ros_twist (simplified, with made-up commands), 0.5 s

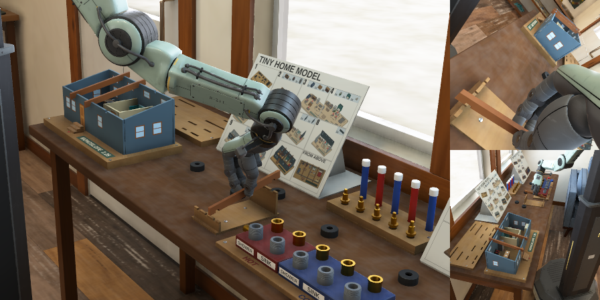R 525 166 69, 4 20 -98, -88 48 6, 3, tips 19 45 148, 31 67 150, 8 67 149, -13 50 69. Base. Camera 1100 -1196 721, -39 85 -36, 91 42 2

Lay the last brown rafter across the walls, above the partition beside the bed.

twist: {linear: {x: -0.030, y: 0.018, z: 0.007}, angular: {x: 0.00, y: 0.00, z: 0.00}}
gripper: {position: 0.000}
thumb: {thumb_x: 0.000, thumb_y: 0.000, thumb_z: 0.000}
index: {index_x: 0.000, index_y: 0.000, index_z: 0.000}
middle: {middle_x: 0.000, middle_y: 0.000, middle_z: 0.000}
ring: {ring_x: 0.000, ring_y: 0.002, ring_z: -0.003}
cmd_vel: {linear: {x: 0.000, y: 0.000}, angular: {z: 0.000}}
